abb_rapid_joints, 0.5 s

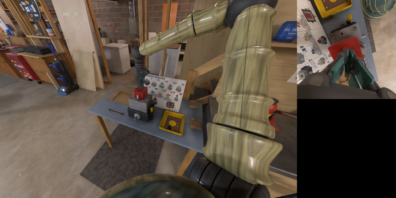R joints 150 38 21 104 -48 -64 29, 714 -346 297, 0 0 -100, 2 100 0, 3. Torso joints 600. Base. Head -32 38. Camera 123 -47 681, 67 -42 -62, -53 -85 0
MoveAbsJ [150.1,37.5,20.8,103.9,-48.1,-64.0,29.1], vmax, fine, tool0;
g_MoveTo 3.3;
Set_torso [600.1];
Set_base [0.0,0.0,0.0];
Set_head [-32.1,38.0];

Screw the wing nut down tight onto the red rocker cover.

MoveAbsJ [153.7,25.3,8.0,103.8,-32.5,-55.2,84.3], vmax, fine, tool0;
g_MoveTo 0.0;
Set_torso [601.4];
Set_head [-31.9,37.9];
